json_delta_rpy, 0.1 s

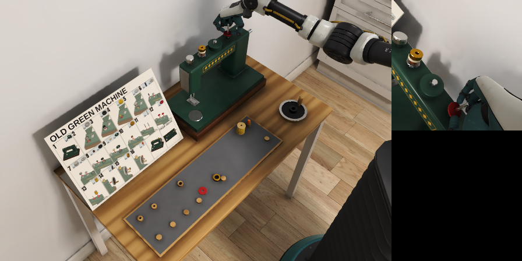R 497 -700 269, 2 2 -100, 91 -41 1, 13, tips 17 27 107, 18 66 108, 6 45 64, -10 42 57, -22 42 52. Base. Camera 619 471 1222, 0 -61 -80, -100 0 0

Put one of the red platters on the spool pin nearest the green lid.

{"arm": {"position": {"x": -0.8, "y": 0.9, "z": -1.9}, "grip": 0.11}}
